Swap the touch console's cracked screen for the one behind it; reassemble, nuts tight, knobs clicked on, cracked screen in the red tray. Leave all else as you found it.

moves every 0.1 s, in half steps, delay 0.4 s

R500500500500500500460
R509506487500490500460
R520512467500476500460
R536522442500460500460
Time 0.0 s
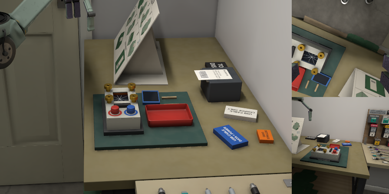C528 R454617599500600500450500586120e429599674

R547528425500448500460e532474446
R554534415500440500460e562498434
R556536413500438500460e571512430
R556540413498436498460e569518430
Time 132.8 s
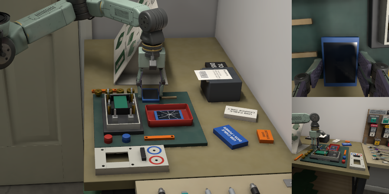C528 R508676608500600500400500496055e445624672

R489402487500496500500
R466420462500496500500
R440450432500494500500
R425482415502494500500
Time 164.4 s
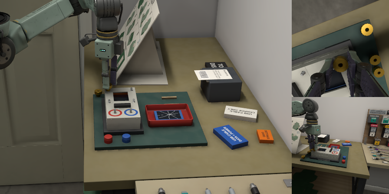C528 R474660590500600500535500594022e443618672

hold
R500504500500500500510
R500504500500490500509
R500502500500448500500
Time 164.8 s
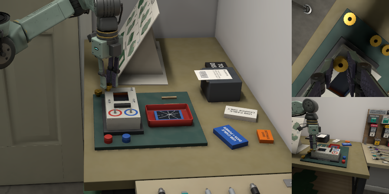C528 R474660590500600500572500569022e443619672

R500498500500404500500
R500498500500380500500e472440498
R500498500500374500500e478456499
R500500502500372500500e490482499
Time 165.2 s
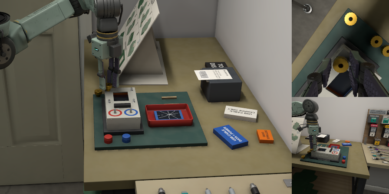C528 R474660590500600500568500573031e443619672

R502500500500372500500e500502500
R502500500500372500500e500500500
R500500500500372500500e498496500
R500500500500372500500e500500500
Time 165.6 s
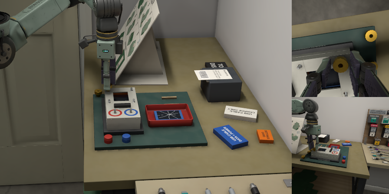C528 R474660590500600500493500600031e439610672

R500500500500374500500e500500500
R500500500500374500500e502502500
R500498500500372500500e500502502
R500500500500372500500e500502500
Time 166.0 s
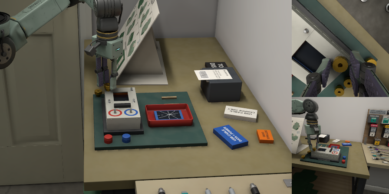C528 R474660590500600500417500556031e438610672

R500500500500372500500e500504502
R500500500500372500500e500500500
R500500500500372500500e498496500
R500500500500372500500e500498500
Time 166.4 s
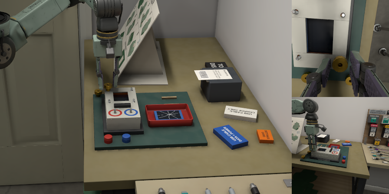C528 R474660590500600500404500471031e439610672

R500500500500372500500e500500500
R500500500500372500500e500502500
R500500500500372500500e500502500
R500498500500372500500e500498500
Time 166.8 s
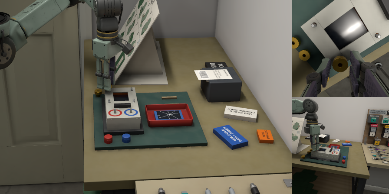C528 R474660590500600500462500407031e438610672

R500500500500382500469e504506500
R500500500500422500500
R500500500500478500500
R500500500500546500500e514526501
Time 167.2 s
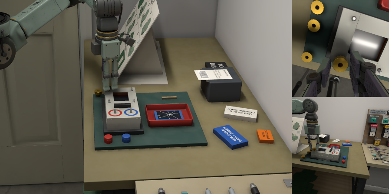C528 R474660590500600500548500412031e438610672

R500500500500596500500
R500500500500620500500
R500500500500626500500e512524499
R500500498500626500500e502504500
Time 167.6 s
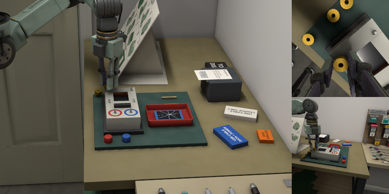C528 R474660590500600500579500439023e438610672

R500500498500626500500e500500500
R500500498500626500500e498496500
R498500498500626500500e502504500
R498500498500628500500e500500500
